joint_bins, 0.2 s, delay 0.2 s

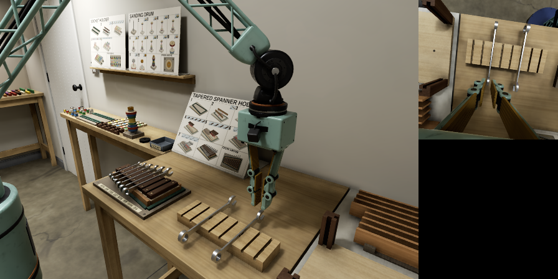R joints 50 40 93 0 47 -50, 558 -632 89, 0 0 -100, -1 100 0, 17. Torso joints 86. Base. Camera 12 -930 481, 70 62 -34, 66 -75 -1

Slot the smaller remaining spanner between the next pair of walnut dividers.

128 129 128 128 127 128 24 128 128 128 128
